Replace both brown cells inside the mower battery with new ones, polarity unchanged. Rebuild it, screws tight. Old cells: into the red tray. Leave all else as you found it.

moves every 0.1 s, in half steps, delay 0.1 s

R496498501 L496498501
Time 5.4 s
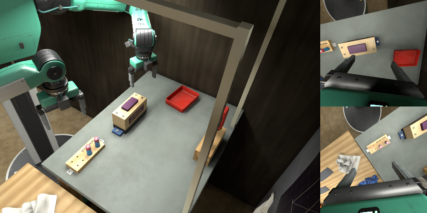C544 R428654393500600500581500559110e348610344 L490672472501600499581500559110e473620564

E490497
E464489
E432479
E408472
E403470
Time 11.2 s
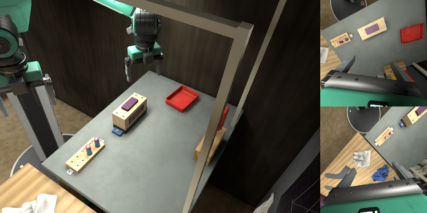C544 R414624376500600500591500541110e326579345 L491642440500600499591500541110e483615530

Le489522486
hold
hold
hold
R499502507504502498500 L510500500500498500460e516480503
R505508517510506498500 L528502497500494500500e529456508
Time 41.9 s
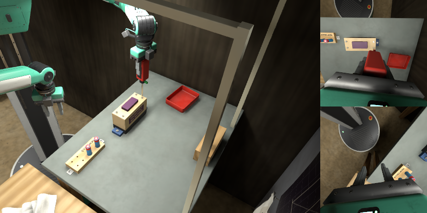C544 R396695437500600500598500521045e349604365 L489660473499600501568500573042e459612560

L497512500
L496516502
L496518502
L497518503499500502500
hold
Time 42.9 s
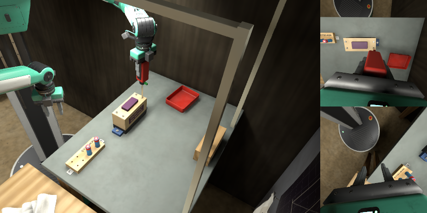C544 R396695437500600500598500521045e349604366 L489661472499600501568500573042e460612560

hold
hold
L497520503
hold
hold
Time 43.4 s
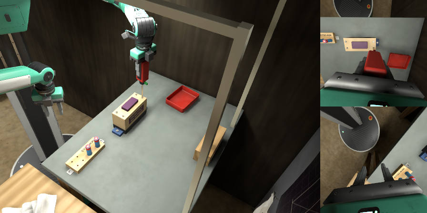C544 R396695437500600500598500521045e349604366 L489661472499600502568499573042e460612559

L497520503
hold
hold
L496520502
hold
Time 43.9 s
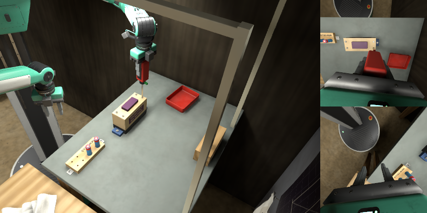C544 R396695437500600500598500521045e349604366 L489661472499600502568500573042e460612559

hold
hold
hold
hold
hold
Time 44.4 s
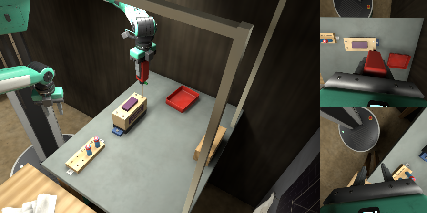C544 R396695437500600500598500521045e349604366 L489660472499600502568499573042e460612559

hold
hold
hold
hold
L497508503
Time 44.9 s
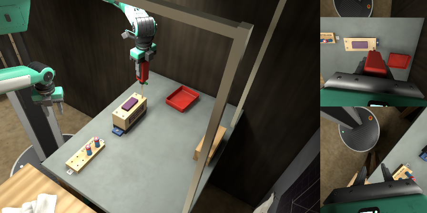C544 R396695437500600500598500521045e349604366 L489661472499600501568500573042e460612559

L497494503
L497478503
L494462501
L485460490
L475472474
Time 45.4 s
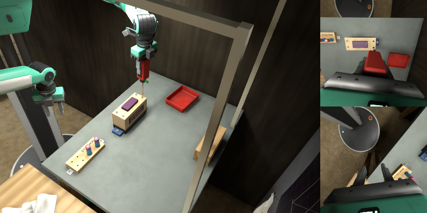C544 R396695437500600500598500521045e349604365 L490657472499600501568500573042e460612560

L462486446
L451494421e578476445
L443496409e600454432
L437496410e594466417
L442496419e568492414
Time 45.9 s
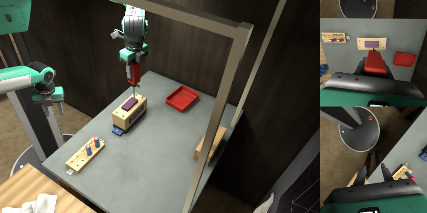C544 R396695437500600500598500521045e349604365 L479654456499600501568500573042e476607548

L451498434
L466508459
L481518482
L493514496
L497504500
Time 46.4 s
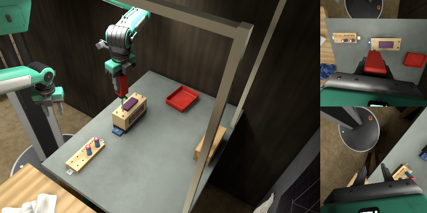C544 R396695437500600500598500521045e349604366 L469656441499600501568500573042e486609532

L497498500
hold
hold
hold
hold
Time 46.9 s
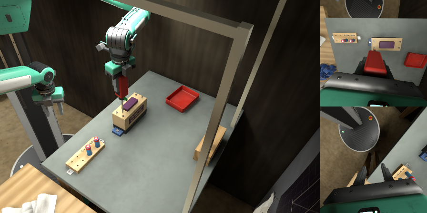C544 R396695437500600500598500521045e349604366 L469657441499600501568500573042e486610532

L495496503
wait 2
L497496500
hold
L497502500
L498512499501502498500
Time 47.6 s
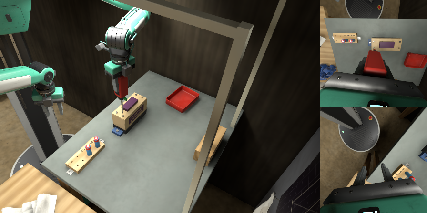C544 R396695437500600500598500521045e349604366 L469657441499600501568500573042e486610532

L500516500
L499516502498500499500
L496516502
L496516502
L497516500
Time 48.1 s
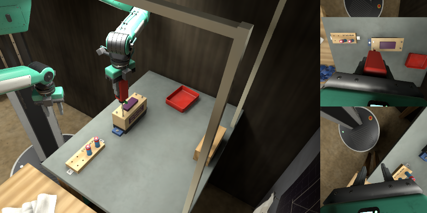C544 R396695437500600500598500521045e349604366 L469662441499600501568500573042e485611532

hold
hold
hold
hold
hold
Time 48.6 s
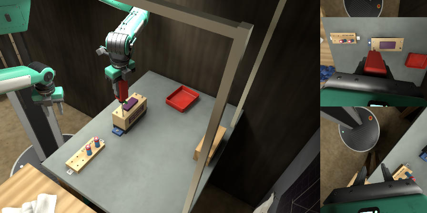C544 R396695437500600500598500521045e349604366 L469662441499600501569500573042e485611531

hold
hold
L499516502
hold
hold
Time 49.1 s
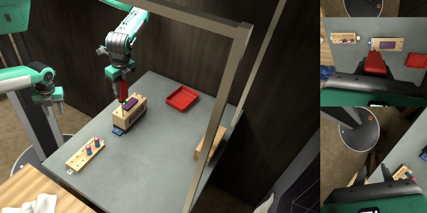C544 R396695437500600500598500521045e349604366 L469661441499600501569500573042e485611531

hold
hold
hold
hold
L499518502
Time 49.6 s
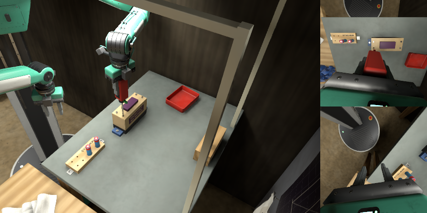C544 R396695437500600500598500521045e349604366 L469661441499600501569500573042e485611531

hold
hold
hold
hold
hold
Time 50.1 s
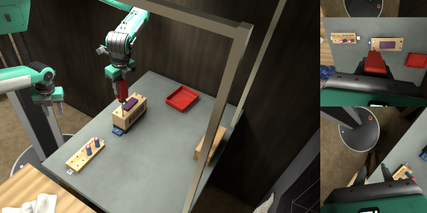C544 R396695437500600500598500521045e349604366 L469661441499600501569500573042e485611531

hold
hold
hold
hold
hold
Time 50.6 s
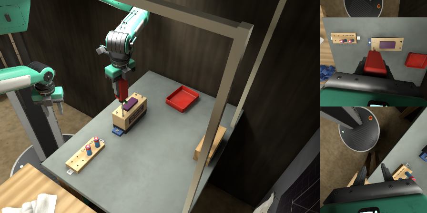C544 R396695437500600500598500521045e349604366 L469661441499600501569500573042e485611531

hold
hold
hold
hold
hold
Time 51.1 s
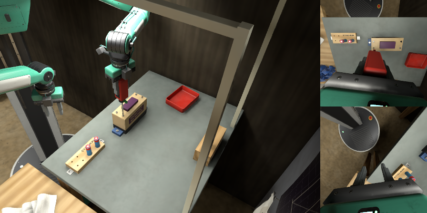C544 R396695437500600500598500521045e349604366 L469661441499600501569500573042e485611531

hold
hold
L497504503
L499484502
L504450501
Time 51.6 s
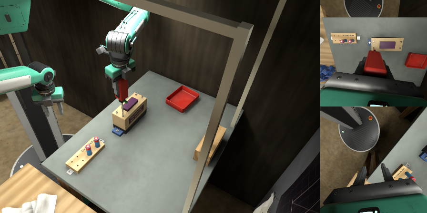C544 R396695437500600500598500521045e349604366 L469661441499600501568500573042e485611532

L513420500e533446491
L538432498501498498500e542426493
L572460491501496498500e530442498
L595488488500494500500e514468499
L605508488500494500500
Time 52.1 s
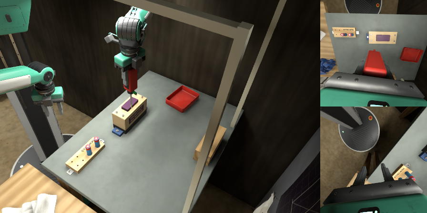C544 R396695437500600500598500521045e349604365 L481647439499600501567500574042e492599531

L607514489498496499500
L607512489498496499500
L605510488500494497500
L604510487500494497500
L604512487501496498500
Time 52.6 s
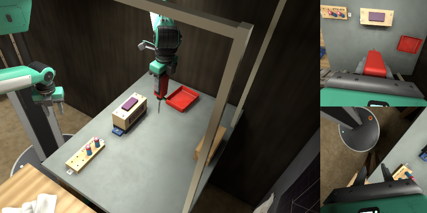C544 R396695437500600500598500521045e349604365 L511651436499600501563500578042e494596528

L605514488500496500500
L607514486498494499500
L607512486500494497500
L604510487500496497500
L604510487500496497500
